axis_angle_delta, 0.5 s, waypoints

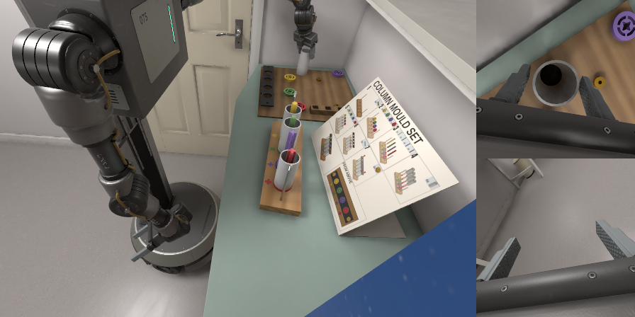R 16 -326 587, -71 -60 -37, -47 79 -39, 110. L 585 652 974, 27 31 -91, 76 -65 0, 71. Base. Camera 447 -599 1487, -11 66 -74, 98 18 2

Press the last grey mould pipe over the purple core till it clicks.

right position: 0.0 0.0 0.0
left position: 0.0 -0.1 -0.1; rotation: -0.84 0.55 -0.01 0.5; gripper: 4.6
base: 0.0 0.0 0.0
